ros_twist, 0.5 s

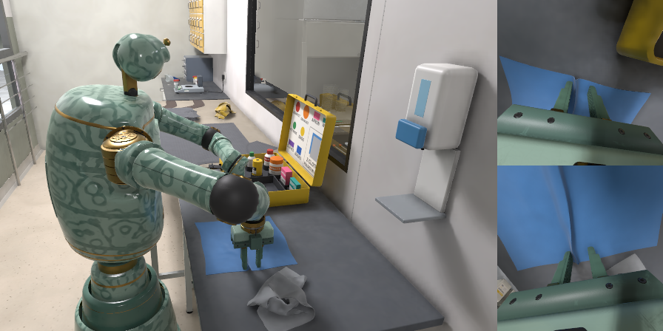R 387 -251 14, 1 -1 -100, 100 0 1, 30. L 393 -6 13, 0 0 -100, 100 0 0, 30. Base. Camera 145 -1063 663, 25 89 -38, 97 -26 3

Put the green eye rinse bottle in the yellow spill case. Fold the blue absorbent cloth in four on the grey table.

right_twist: {linear: {x: 0.000, y: 0.000, z: 0.000}, angular: {x: 0.00, y: 0.01, z: 0.01}}
right_gripper: {position: 0.017}
left_twist: {linear: {x: 0.000, y: 0.000, z: 0.000}, angular: {x: 0.00, y: 0.00, z: 0.00}}
left_gripper: {position: 0.017}
cmd_vel: {linear: {x: 0.000, y: 0.000}, angular: {z: 0.000}}
